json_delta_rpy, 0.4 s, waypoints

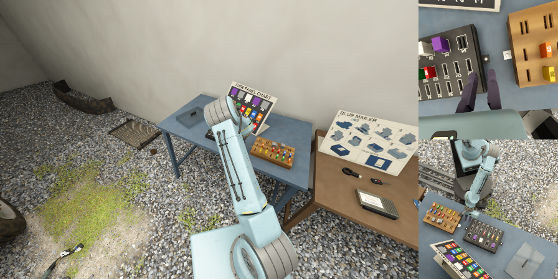R 648 -206 98, 43 -38 -82, -67 -75 -1, 19. Base. Head -12 43. Camera 21 168 713, 72 -15 -68, -20 -98 0

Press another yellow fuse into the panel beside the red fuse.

{"arm": {"position": {"x": -96.3, "y": -76.6, "z": -11.6}, "rotation": {"roll": 0.0, "pitch": 0.2, "yaw": 0.1}}, "base": {"forward": -0.1, "left": -0.1, "turn_left": 0.0}, "head": {"pan": 0.2, "tilt": 0.0}}
